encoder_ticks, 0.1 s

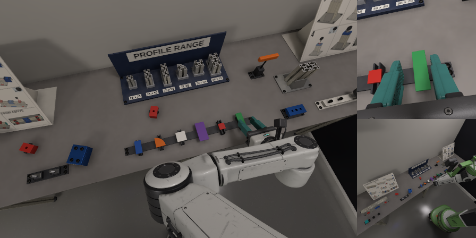R joints -60 48 131 124 22 -92 87, 698 -78 74, 81 17 -56, 21 -98 0, 41. Torso joints 579. Base. Camera 498 193 654, 36 -1 -93, -4 -100 0
1362,2591,3538,3461,2294,1005,3041,41,579,0,0,2048

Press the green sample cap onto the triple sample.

1364,2587,3542,3463,2293,999,3041,41,579,0,0,2048
